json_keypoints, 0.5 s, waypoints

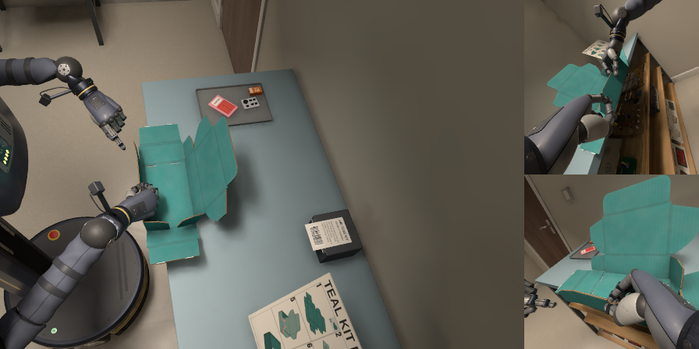R 348 8 914, -5 76 -64, 100 7 0, 0, tips 15 40 123, 17 52 124, 4 52 125, -12 54 120, -27 51 108. L 293 208 892, 29 -23 -93, -46 82 -34, 0, tips 33 -78 95, 28 -110 121, 6 -40 64, -10 -38 59, -22 -38 55. Camera 429 -511 1873, 24 45 -86, 96 -25 14
{"right": {"points": [354.0, -83.5, 991.0, 337.6, 7.5, 913.8, 357.5, 9.0, 913.9], "thumb": [14.9, 40.0, 123.1], "index": [16.9, 52.1, 124.2], "middle": [3.8, 52.5, 124.8], "ring": [-12.4, 54.3, 120.3], "little": [-26.9, 51.1, 108.3]}, "left": {"points": [257.8, 234.8, 1003.5, 288.0, 216.0, 888.5, 297.2, 199.6, 895.3], "thumb": [32.7, -77.7, 94.6], "index": [28.5, -109.5, 121.1], "middle": [5.7, -40.0, 63.5], "ring": [-9.7, -37.5, 58.8], "little": [-21.8, -37.9, 54.7]}}

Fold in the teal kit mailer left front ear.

{"right": {"points": [367.2, -104.7, 989.8, 349.9, -13.9, 912.6, 369.8, -12.3, 912.6], "thumb": [18.1, 68.0, 110.1], "index": [19.9, 35.0, 116.2], "middle": [4.6, 44.2, 120.7], "ring": [-11.5, 51.0, 120.4], "little": [-27.4, 51.0, 108.6]}, "left": {"points": [258.4, 235.0, 1003.4, 288.5, 216.1, 888.3, 297.7, 199.7, 895.2], "thumb": [32.8, -77.5, 94.9], "middle": [5.7, -40.0, 63.4], "ring": [-9.7, -37.6, 59.1], "little": [-21.6, -37.9, 54.7]}}
